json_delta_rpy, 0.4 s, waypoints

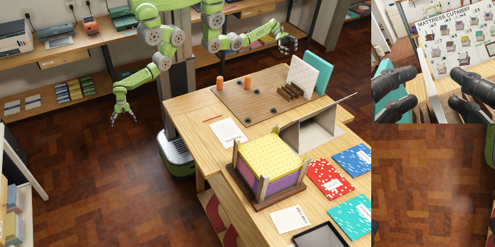R 128 -473 806, 3 -13 -99, 0 99 -13, 126, tips 18 -74 147, 18 74 147, -18 74 147, -18 -74 147. L 315 635 1115, 98 -12 -18, -17 -94 -29, 35, tips 18 26 146, 18 -26 146, -18 -25 147, -18 26 147. Base. Camera 1530 -565 2070, -67 25 -70, 40 92 -6

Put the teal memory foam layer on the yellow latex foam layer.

{"right": {"position": {"x": -0.1, "y": 0.4, "z": 0.3}, "rotation": {"roll": 0.0, "pitch": 0.1, "yaw": 0.0}, "thumb": {"thumb_x": 0.0, "thumb_y": 0.1, "thumb_z": 0.0}, "index": {"index_x": 0.0, "index_y": -0.1, "index_z": 0.0}, "middle": {"middle_x": 0.0, "middle_y": -0.1, "middle_z": 0.0}, "ring": {"ring_x": 0.0, "ring_y": 0.1, "ring_z": 0.0}}, "left": {"position": {"x": -44.2, "y": 108.3, "z": -87.2}, "rotation": {"roll": -18.6, "pitch": -7.6, "yaw": 12.3}, "thumb": {"thumb_x": 0.0, "thumb_y": 0.1, "thumb_z": 0.0}, "index": {"index_x": 0.0, "index_y": -0.1, "index_z": 0.0}, "middle": {"middle_x": 0.0, "middle_y": 0.4, "middle_z": 0.0}, "ring": {"ring_x": 0.0, "ring_y": 0.1, "ring_z": -0.1}}, "base": {"forward": 0.0, "left": -0.1, "turn_left": 0.0}}
